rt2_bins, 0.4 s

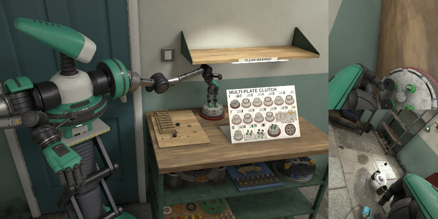R 484 -203 278, 13 2 -99, 97 21 14, 5, tips 15 32 125, 16 61 126, 7 43 74, -10 40 66, -21 39 59. L 121 877 115, -1 -21 -98, -1 -98 21, 25, tips 15 -19 124, 14 -74 125, 6 -43 74, -10 -40 66, -22 -39 59. Base. Camera 1076 -390 801, -67 59 -44, 66 75 0

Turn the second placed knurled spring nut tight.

0 128 128 128 128 128 128 242 128 128 128 128 128 128 128 128 128 128 128 128 128 128 128 138 134 128 128 128 128 187 128 128 128 128 128 128 128 128 128 128 128 128 128 128 128 128 128 128
